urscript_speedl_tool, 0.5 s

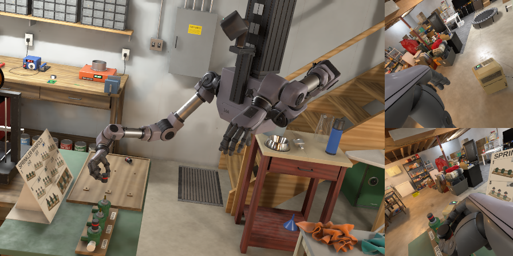R -250 944 1710, 57 53 -63, -74 0 -68, 21, tips 15 29 124, 22 66 125, 5 65 125, -12 43 56, -28 40 51. L 225 514 1247, 0 100 0, 74 0 68, 96, tips 15 12 123, 26 -105 124, 5 -106 125, -16 -106 122, -40 -102 103. Base. Camera 1148, 6 36 93, 99 -16 0

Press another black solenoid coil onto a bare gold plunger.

speedl(in_tool([0.000, 0.000, 0.000, 0.00, 0.00, 0.00]), a=5) # right
rq_move(238) # right
set_thumb([0.000, 0.000, 0.000]) # right
set_index([0.000, 0.000, 0.000]) # right
set_middle([0.000, 0.000, 0.000]) # right
set_ring([0.000, 0.000, 0.000]) # right
set_little([0.000, 0.000, 0.000]) # right
speedl(in_tool([0.000, 0.000, 0.000, 0.00, 0.00, 0.00]), a=5) # left
rq_move(0) # left
set_thumb([0.000, 0.000, 0.000]) # left
set_index([0.000, 0.000, 0.000]) # left
set_middle([0.000, 0.000, 0.000]) # left
set_ring([0.000, 0.000, 0.000]) # left
set_little([0.000, 0.000, 0.000]) # left
set_base([0.107, -0.032, 0.294])
